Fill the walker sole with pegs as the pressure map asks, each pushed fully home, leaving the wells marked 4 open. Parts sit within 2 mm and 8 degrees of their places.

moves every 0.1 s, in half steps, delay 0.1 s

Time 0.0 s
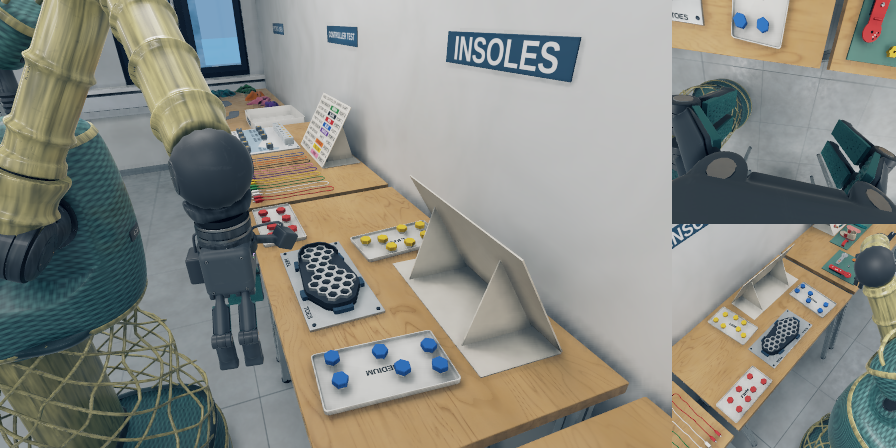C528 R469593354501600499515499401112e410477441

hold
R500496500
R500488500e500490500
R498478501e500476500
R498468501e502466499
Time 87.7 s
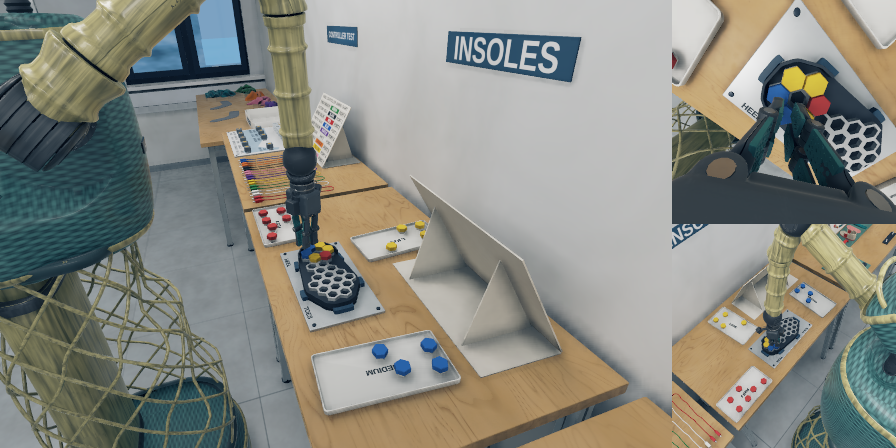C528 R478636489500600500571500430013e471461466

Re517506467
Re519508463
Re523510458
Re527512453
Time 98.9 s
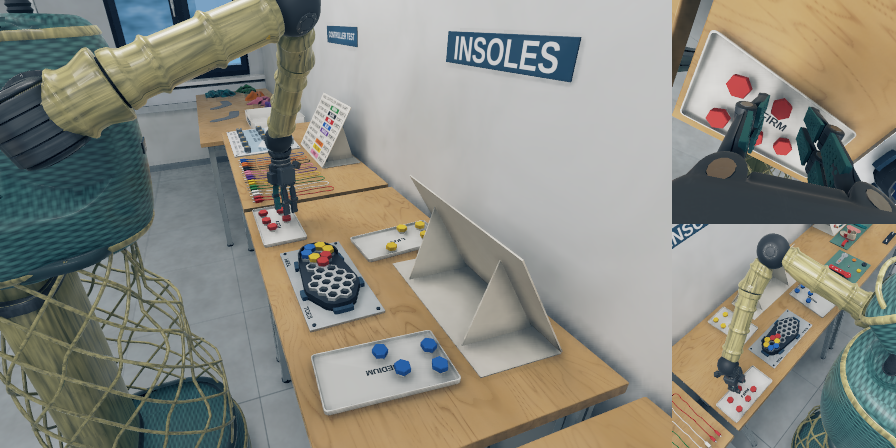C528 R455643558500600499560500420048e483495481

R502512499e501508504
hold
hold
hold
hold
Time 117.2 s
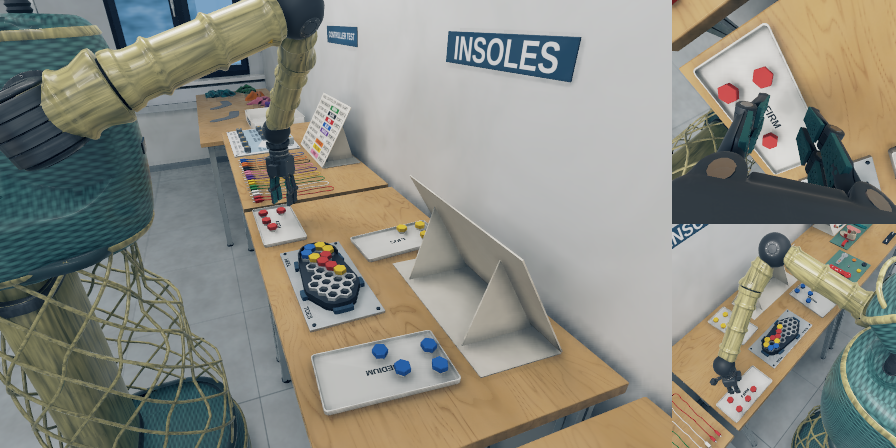C528 R453636563500600499590499457048e484498481

R480540542503494501500e486534540
R491534518e494528523
R498524504e498518511
Re501506502
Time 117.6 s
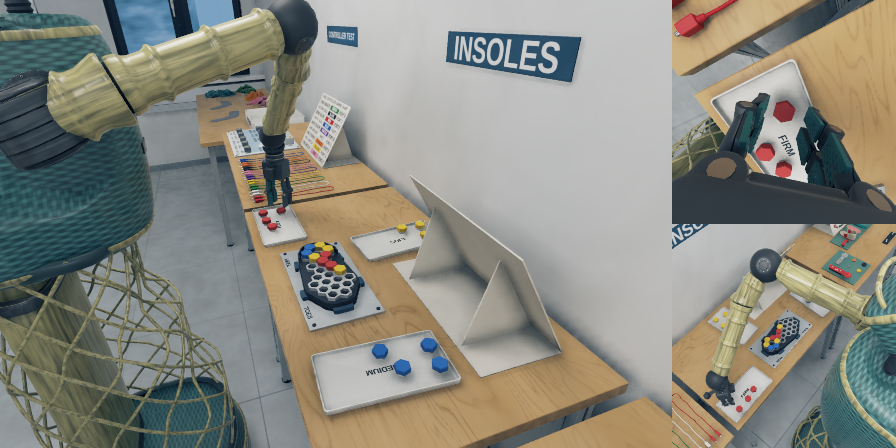C528 R448644574500600499592500461048e481506491

R501502497
hold
hold
R500500500
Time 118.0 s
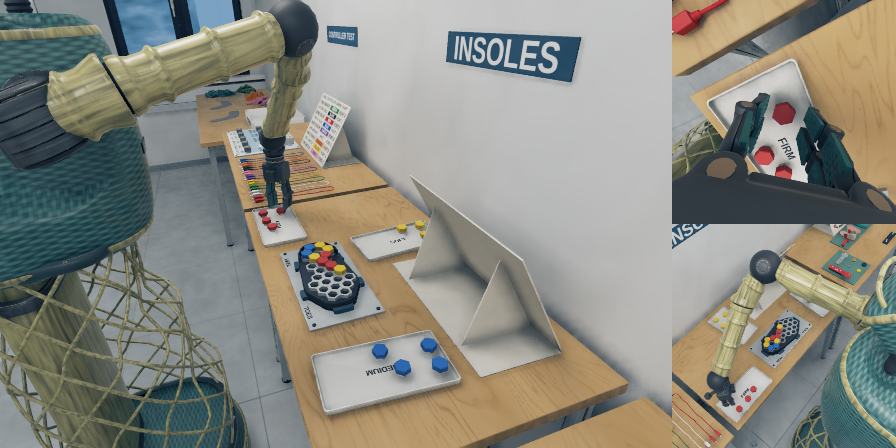C528 R448645574500600500592500461048e481506491

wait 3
R500506500500500500492
R500514500500498500500
R500516500
R500514500
R500508500
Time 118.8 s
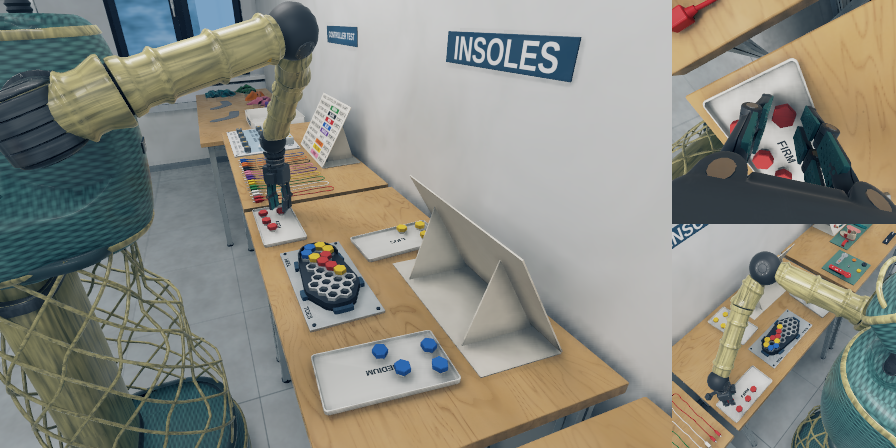C528 R448648573500600500592500461040e481508492

R500504500
hold
R498500501500500500478
hold
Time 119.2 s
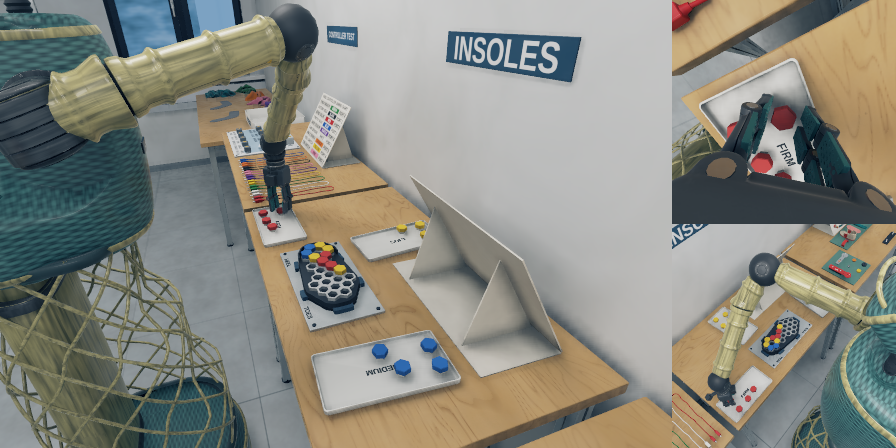C528 R448649573500600500592500461040e480509492

hold
hold
hold
hold
R500488500
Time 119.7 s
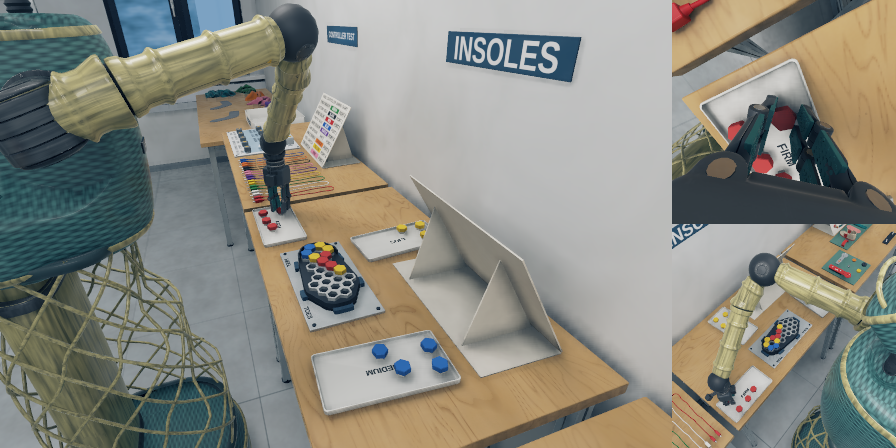C528 R448649574500600500592500461028e480509492

R501472497e502482489
R504448488500502500500e507464474
R508432473500504500500e509448460
R518436445500508500500e516444441
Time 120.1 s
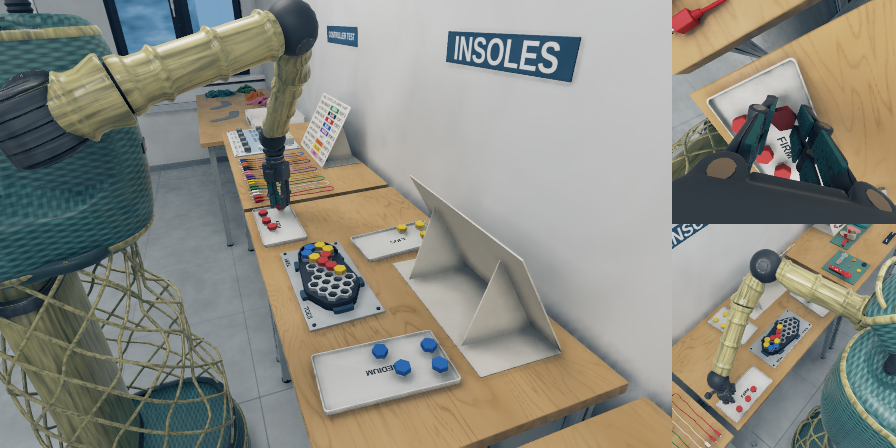C528 R449643573500600500592500461028e481504489

R527456417498510501500e524448424
R532476404498510501500e524458421
R536490399498510501500e523466422
R535498397498508501500e523472422
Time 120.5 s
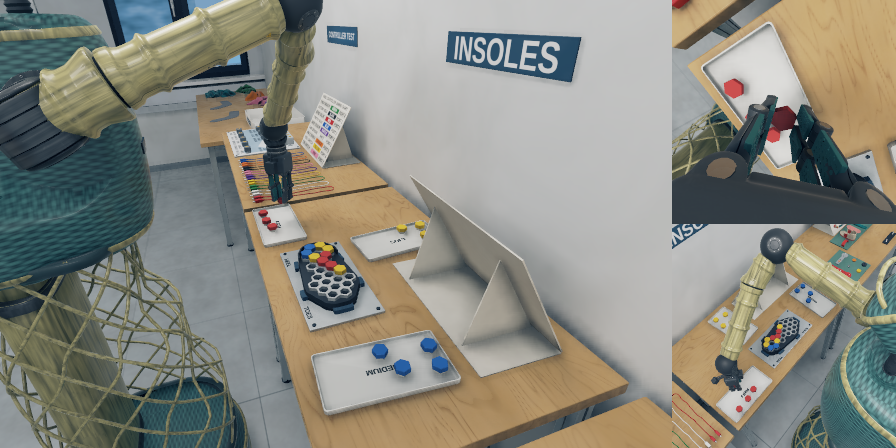C528 R454633557500600501589500455028e485492475

R535498397498508501500e520474422
R533500398500510500500e517478421
R533500398499510498500e514480421
R534500400497510499500e512480420
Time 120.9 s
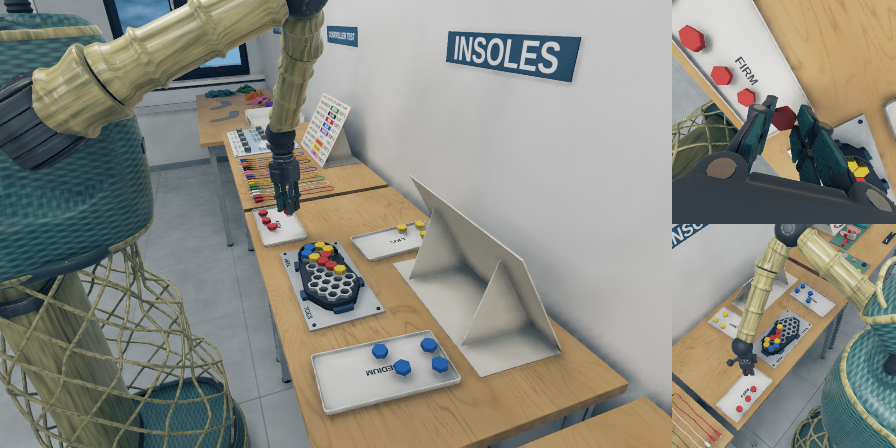C528 R462632534500600501586501449028e489486457

R536500399498510501500e509484420
R533500398498510501500e507482413
R533500398498510501500e506486412
R534500400499510498500e503488411
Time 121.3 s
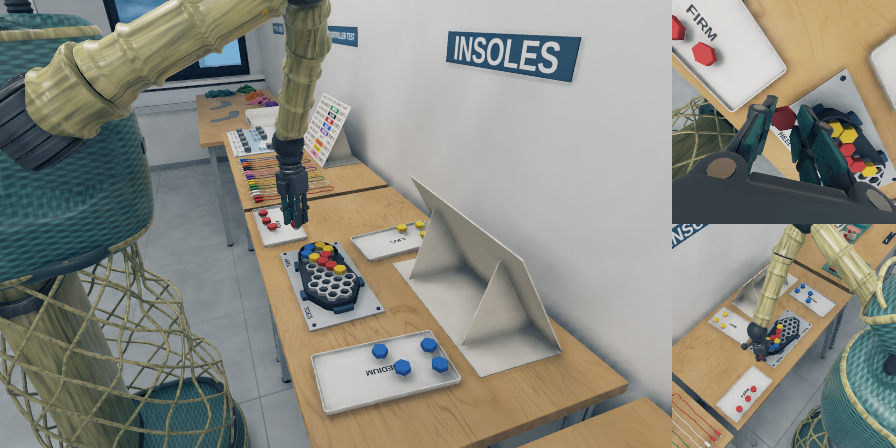C528 R470632512500600501582501442028e492482438

R534500400499508498500e499488409
R531502402498508501500e494492412
R530504408498510501500e493494418
R525508423497508499500e495500431
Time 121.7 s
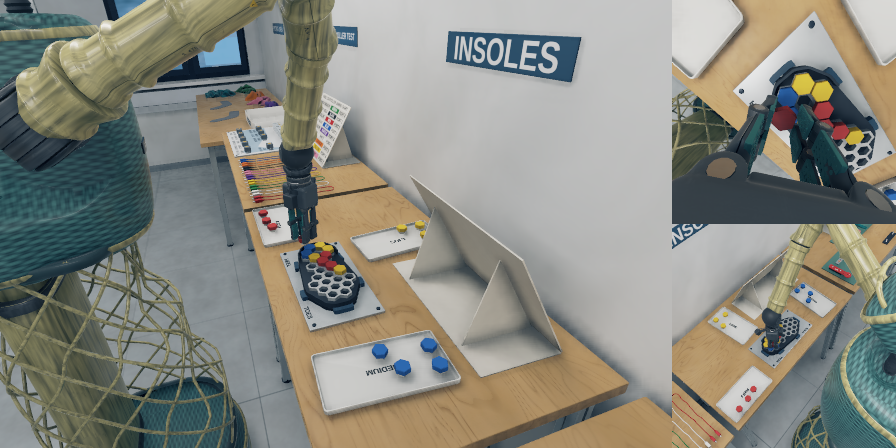C528 R477632490500600501578501437028e492480417

R521512441499506498500
R513516465
R506514487
R501510497
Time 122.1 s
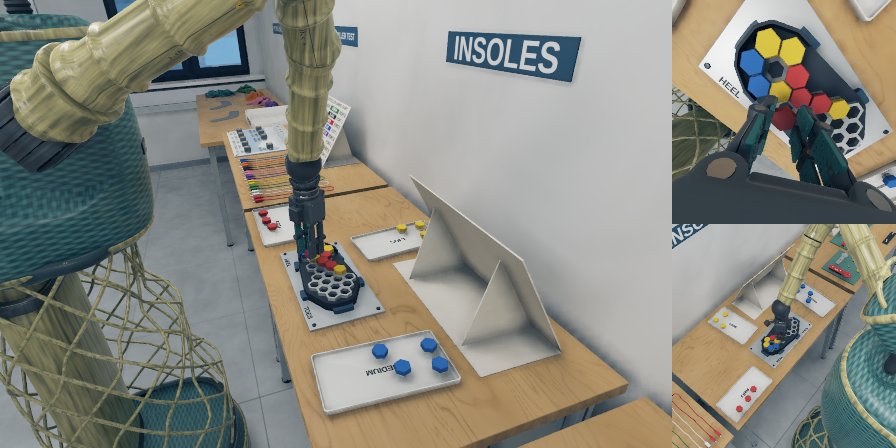C528 R482635476500600501574501433028e491481405

hold
hold
hold
hold
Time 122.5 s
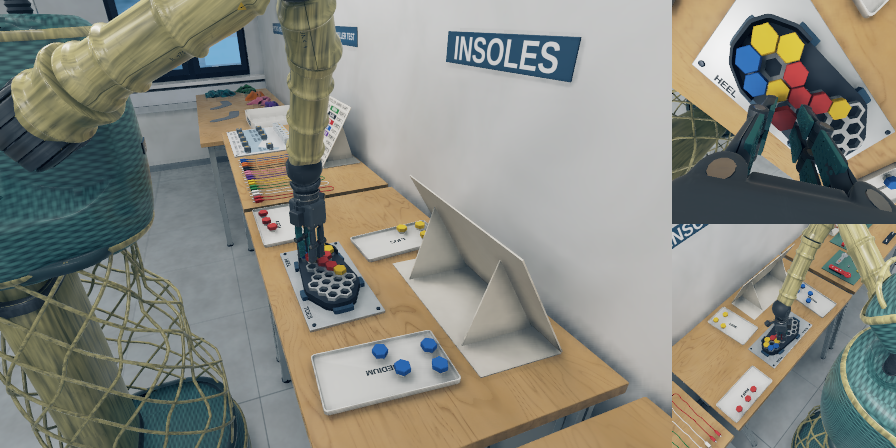C528 R482636475500600500574500433028e491481406

hold
R499506503
R501514504
R501518502
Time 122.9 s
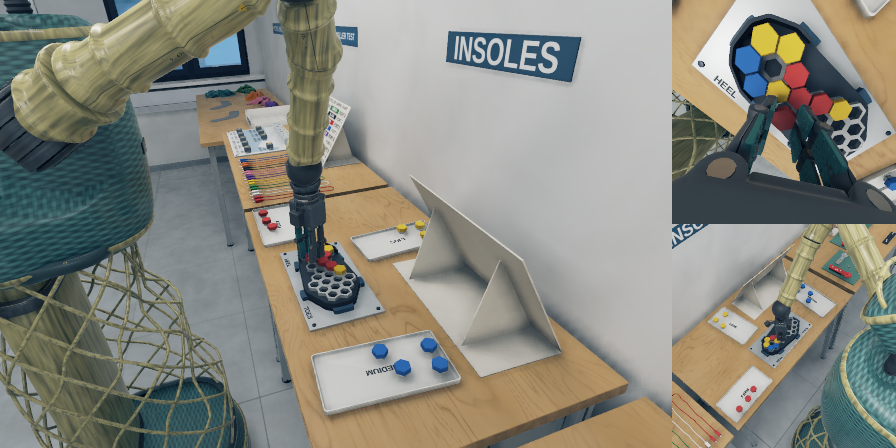C528 R482637476500600500574500433028e492482406

R500516500
R498512501
R498508501
R500506500
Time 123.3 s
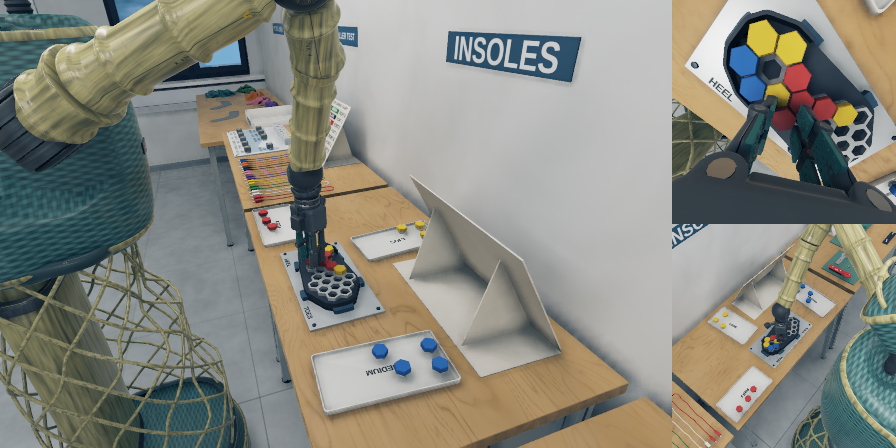C528 R482641476500600500574500433028e493484408

R500504500500500500510
R500502500500500500508
hold
hold
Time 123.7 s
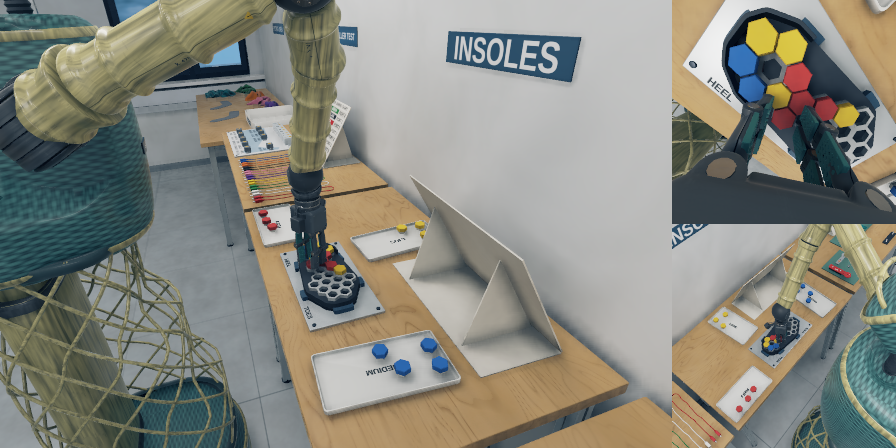C528 R482641476500600500575500433037e493485408

hold
R499494503
R499488503500500500476
R500490500
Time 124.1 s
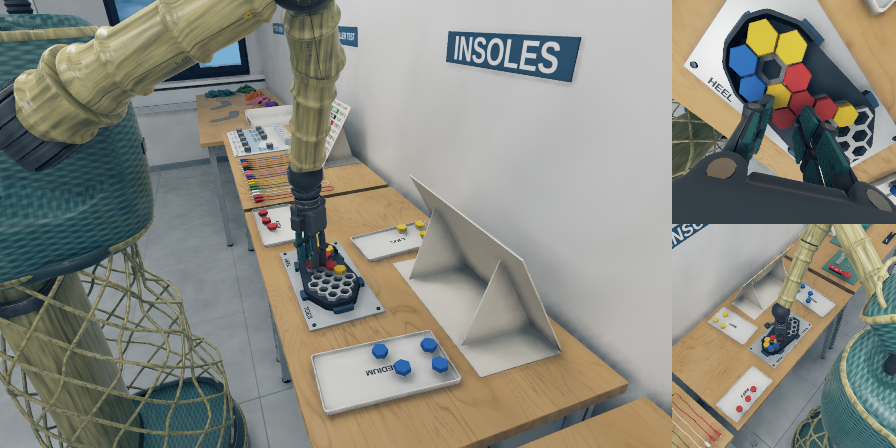C528 R482641476500600500574500433033e493484408

hold
hold
hold
R498506501
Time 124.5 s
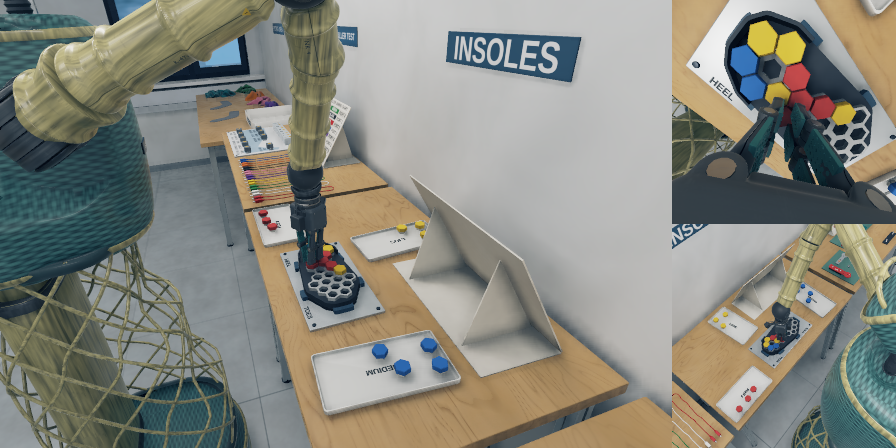C528 R482640476500600500575500433013e493483408

R498512501e507512503
R500512500e506514498
R500510500
hold
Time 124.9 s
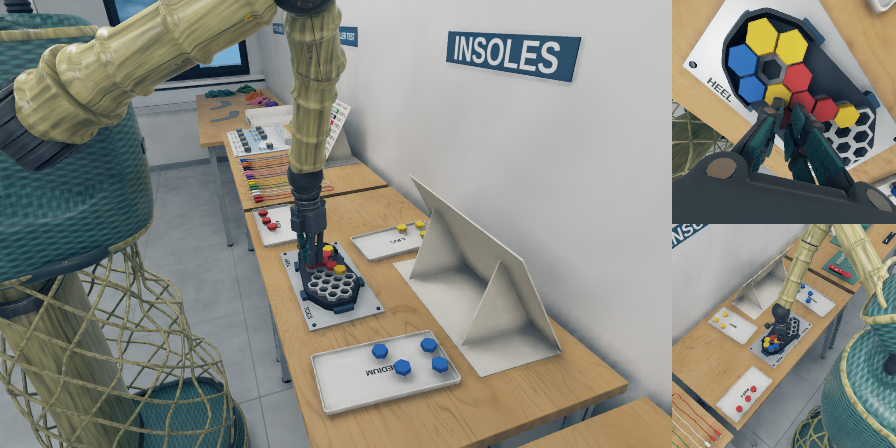C528 R482641476500600500575500433013e493485408

hold
R498494501
R496482508
R483472533500498500500
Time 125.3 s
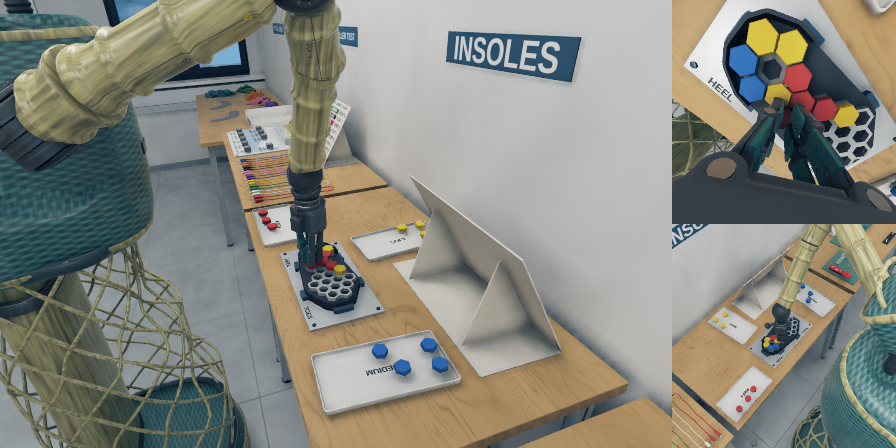C528 R482641476500600500574500433013e493485408

R470470559500494500535e496482548
R458478581497492499500e501492574
R454490593500488500500e502502590
R452496594500488500500e502506593
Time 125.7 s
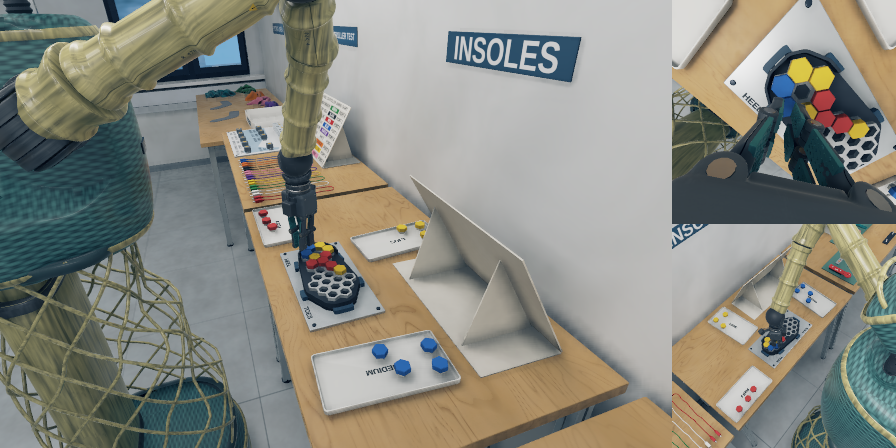C528 R475635490500600500578500437013e492481418

R450498594500488500500e499510592
R450500594501486502500e496512592
R451500595501486502500e492512589
R453500596502488499500e490512586
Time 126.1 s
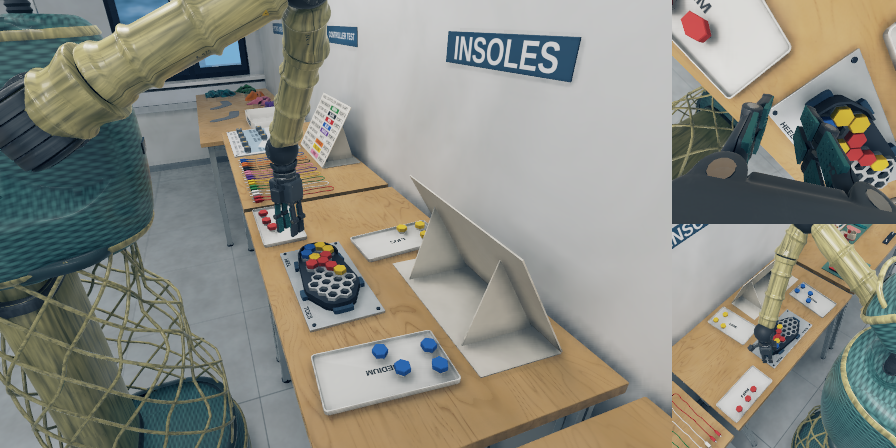C528 R464635511500600499584500445048e492483439

R452500594502488499500e487516585
R451498593501488502500e483516583
R450500594501488502500e481518583
R450500594502488499500e478522579
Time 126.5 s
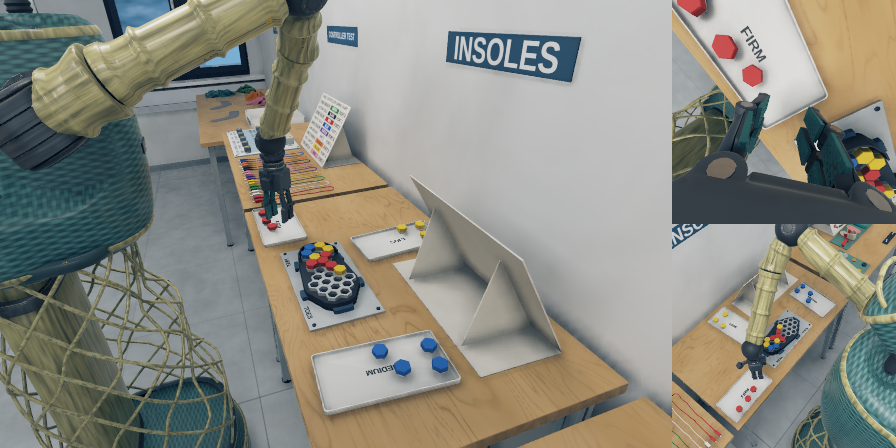C528 R453635531500600499588500453048e489486459

R451500595502486499500e477524578
R451502595501486502500e476526576
R451504593501488502500e473528575
R455512590502488499500e472532574
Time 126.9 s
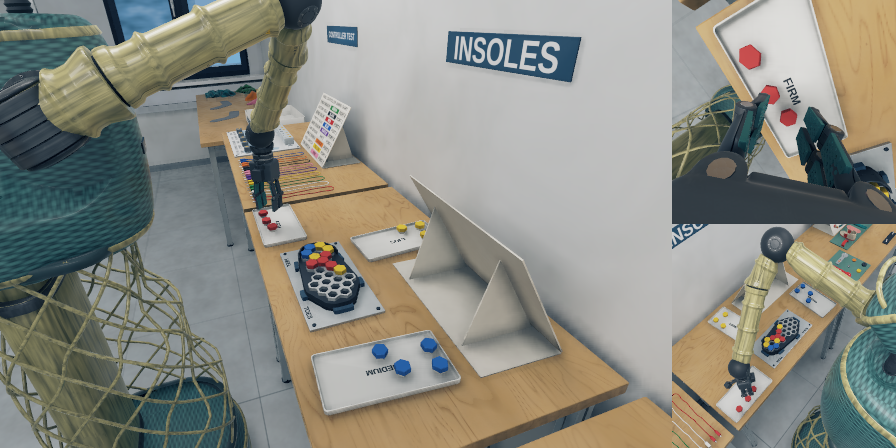C528 R442636552500600499593500462048e484492476

R457520584502488499500e473538568
R466532564502490499500e478542558
R478540539502492499500e486536540
R491534516
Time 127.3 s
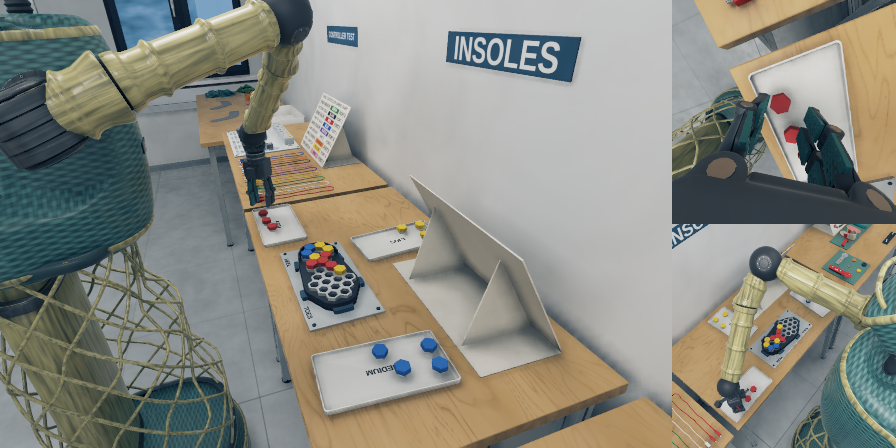C528 R433641569500600499595499470048e478500492

R498524504501498502500
R500510500
hold
R500500500
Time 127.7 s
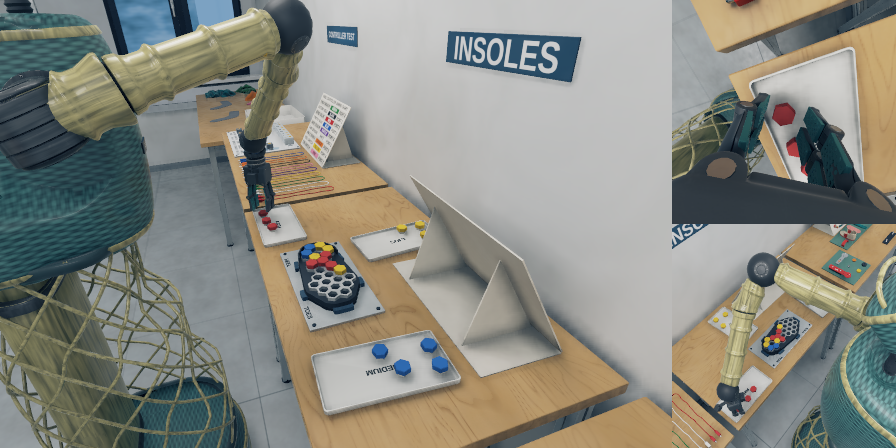C528 R433645570500600500596500472048e477505495

hold
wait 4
R501500497
hold
hold
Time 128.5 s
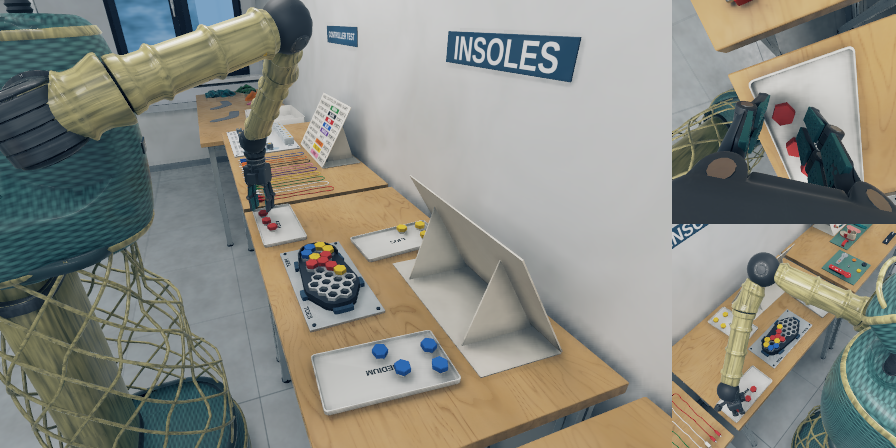C528 R433646570500600500596500472048e477505495

hold
R500508500500498500492
R499514498
R499516498
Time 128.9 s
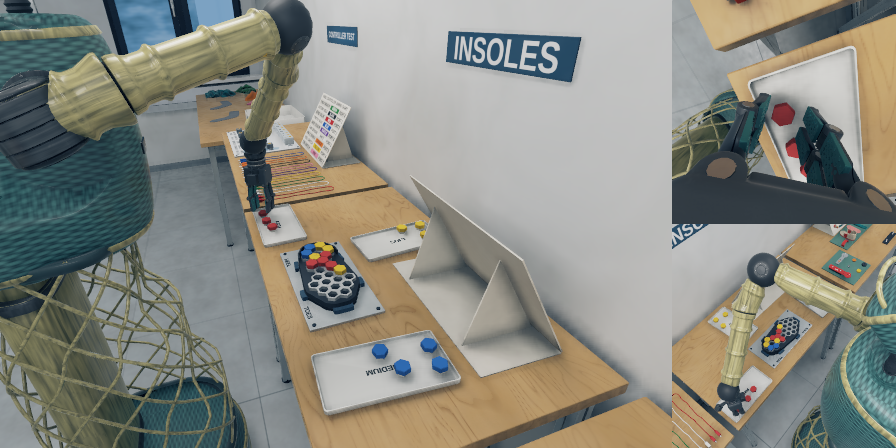C528 R433647569500600500596500472040e477505495

R500514500
R500508500
R500504500
R500502500500500500478
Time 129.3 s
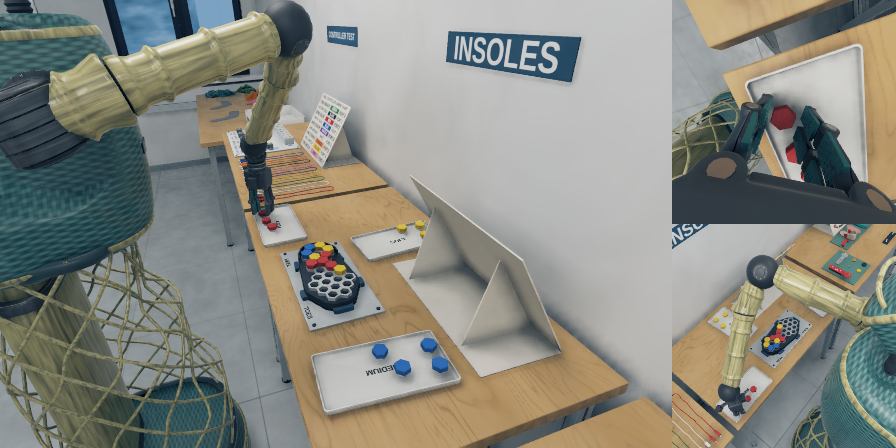C528 R433649569500600500596500472040e477507496

hold
hold
hold
hold
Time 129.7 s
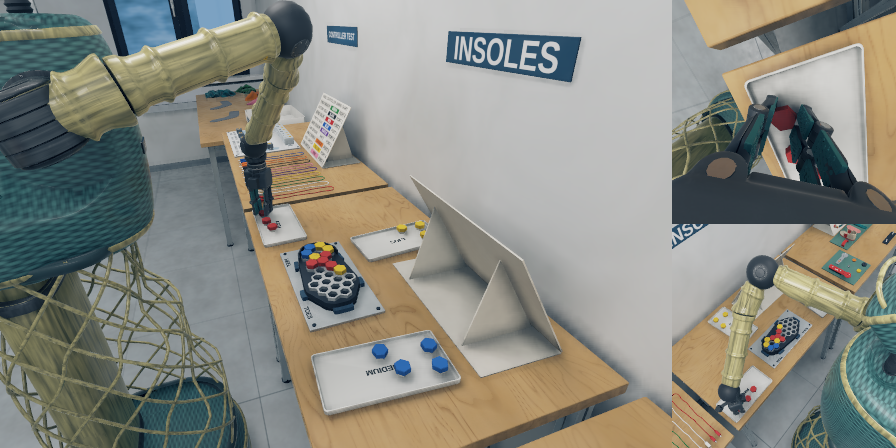C528 R433649569500600500596500472028e477507496

hold
R500486500
R499470498e502480489
R503450491500502500500e507464474
R512434475500504500500e511450459
